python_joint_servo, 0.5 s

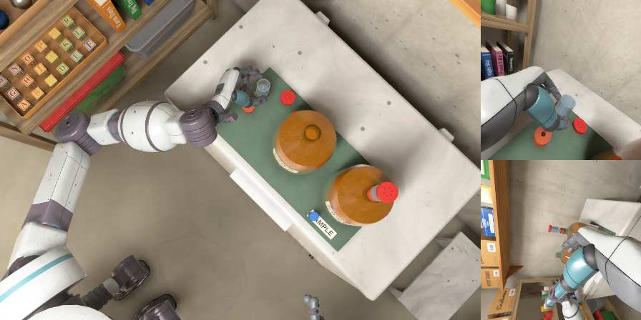R joints 75 37 18 143 76 -85 132, 557 -208 397, 30 94 17, 89 -21 -41, 119, tips 21 -14 152, 30 130 154, 6 130 155. L joints 80 42 -30 113 16 -85 112, 883 282 84, 68 -38 -63, -48 -88 0, 29, tips 22 -23 153, 22 -92 155, 8 -54 93. Torso joints 275. Base. Camera 617 33 1403, 7 9 -99, 79 -61 0
right.servo_j([1.317, 0.654, 0.319, 2.490, 1.329, -1.486, 2.303])
right.gripper.move(0.119)
right.move_thumb(0.021, -0.014, 0.152)
right.move_index(0.030, 0.130, 0.154)
right.move_middle(0.006, 0.130, 0.155)
left.servo_j([1.394, 0.739, -0.528, 1.971, 0.279, -1.482, 1.953])
left.gripper.move(0.029)
left.move_thumb(0.022, -0.023, 0.153)
left.move_index(0.022, -0.092, 0.155)
left.move_middle(0.008, -0.054, 0.093)
torso.move(0.275)
base.move(0.000, 0.000, 0.000)

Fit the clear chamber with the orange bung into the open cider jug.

right.servo_j([1.316, 0.654, 0.320, 2.490, 1.330, -1.486, 2.302])
left.servo_j([1.396, 0.733, -0.531, 1.964, 0.272, -1.479, 1.953])
left.gripper.move(0.005)
left.move_thumb(0.022, -0.032, 0.154)
left.move_index(0.023, -0.081, 0.155)
